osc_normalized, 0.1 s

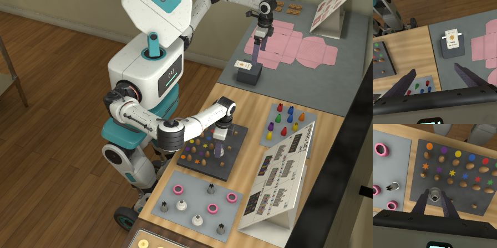R 413 -70 71, 0 -1 -100, -15 99 -1, 40. L 390 459 233, 0 0 -100, 0 100 0, 128. Base. Camera 698 -1017 1223, -30 64 -71, 90 44 2

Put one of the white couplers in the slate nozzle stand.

[0.014, 0.143, 0.000, 0.000, -0.001, -0.038, 1.00, 0.000, 0.000, 0.000, 0.000, 0.000, 0.000, -1.00, 0.000, 0.000, 0.000]
